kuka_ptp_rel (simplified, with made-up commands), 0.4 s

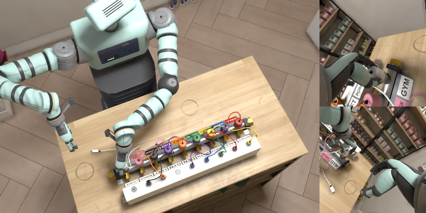R joints 104 101 -72 123 -115 87 -157, 442 -311 275, 0 0 -100, 100 0 0, 53, tips 13 6 104, 20 72 105, 6 72 105. L joints 90 3 -50 56 72 -87 60, 572 -166 127, 0 1 -100, -86 51 1, 27, tips 12 -18 104, 20 -57 106, 5 -58 105. Torso joints 256. Base. Camera 974 -88 1572, -38 11 -92, 37 93 -4

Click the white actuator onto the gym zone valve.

R: GRIP(53.1)
L: PTP_REL {A1 -0.33, A2 0.43, A3 -0.01, A4 0.91, A5 0.08, A6 -0.41, A7 0.39}
L: GRIP(12.5)
